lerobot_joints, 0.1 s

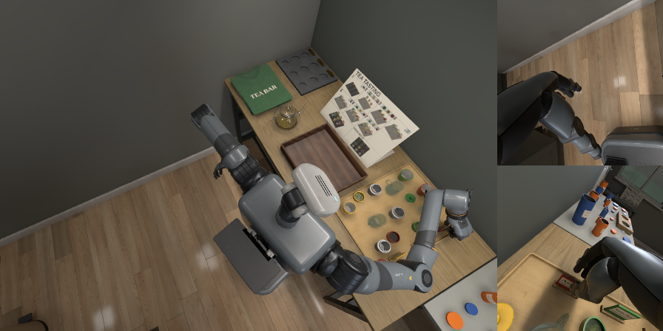R joints 43 49 -40 71 28 -101 125, 641 -473 930, 15 -4 -99, -25 -97 0, 20, tips 17 29 124, 25 65 125, 6 65 124, -13 40 67. L joints 16 95 -94 95 -94 34 -64, 97 472 684, -15 -50 -85, 44 -80 40, 96, tips 17 13 122, 29 -106 123, 6 -107 125, -18 -107 121. Torso joints 688. Base. Camera -111 -53 2000, 24 34 -91, 76 -65 -4
{"right_j1.pos": 42.9, "right_j2.pos": 49.2, "right_j3.pos": -39.9, "right_j4.pos": 70.8, "right_j5.pos": 27.9, "right_j6.pos": -101.4, "right_j7.pos": 124.6, "right_grip.pos": 20, "right_thumb_x.pos": 16.9, "right_thumb_y.pos": 28.6, "right_thumb_z.pos": 123.6, "right_index_x.pos": 25.1, "right_index_y.pos": 64.8, "right_index_z.pos": 124.7, "right_middle_x.pos": 5.6, "right_middle_y.pos": 64.5, "right_middle_z.pos": 124.4, "right_ring_x.pos": -13.1, "right_ring_y.pos": 40.2, "right_ring_z.pos": 66.6, "left_j1.pos": 16.3, "left_j2.pos": 95.3, "left_j3.pos": -94.5, "left_j4.pos": 95.3, "left_j5.pos": -94.4, "left_j6.pos": 34.3, "left_j7.pos": -63.9, "left_grip.pos": 100, "left_thumb_x.pos": 16.9, "left_thumb_y.pos": 12.6, "left_thumb_z.pos": 122.0, "left_index_x.pos": 29.1, "left_index_y.pos": -106.0, "left_index_z.pos": 123.5, "left_middle_x.pos": 5.6, "left_middle_y.pos": -106.9, "left_middle_z.pos": 124.6, "left_ring_x.pos": -18.0, "left_ring_y.pos": -107.0, "left_ring_z.pos": 121.0, "t1.pos": 688.1, "forward.pos": 0.0, "left.pos": 0.0, "turn_left.pos": 0.0}

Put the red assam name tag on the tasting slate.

{"right_j1.pos": 42.5, "right_j2.pos": 48.1, "right_j3.pos": -40.5, "right_j4.pos": 68.8, "right_j5.pos": 27.2, "right_j6.pos": -99.5, "right_j7.pos": 125.0, "right_grip.pos": 21, "right_thumb_x.pos": 16.3, "right_thumb_y.pos": 28.2, "right_thumb_z.pos": 123.3, "right_index_x.pos": 24.9, "right_index_y.pos": 64.9, "right_index_z.pos": 124.7, "right_middle_x.pos": 5.6, "right_middle_y.pos": 64.7, "right_middle_z.pos": 124.5, "right_ring_x.pos": -13.1, "right_ring_y.pos": 40.2, "right_ring_z.pos": 67.2, "left_j1.pos": 16.3, "left_j2.pos": 95.3, "left_j3.pos": -94.5, "left_j4.pos": 95.3, "left_j5.pos": -94.4, "left_j6.pos": 34.3, "left_j7.pos": -63.9, "left_grip.pos": 100, "left_thumb_x.pos": 16.8, "left_thumb_y.pos": 12.6, "left_thumb_z.pos": 122.0, "left_index_x.pos": 29.1, "left_index_y.pos": -106.0, "left_index_z.pos": 123.5, "left_middle_x.pos": 5.6, "left_middle_y.pos": -106.9, "left_middle_z.pos": 124.6, "left_ring_x.pos": -18.0, "left_ring_y.pos": -107.0, "left_ring_z.pos": 121.0, "t1.pos": 688.2, "forward.pos": 0.0, "left.pos": 0.0, "turn_left.pos": 0.0}
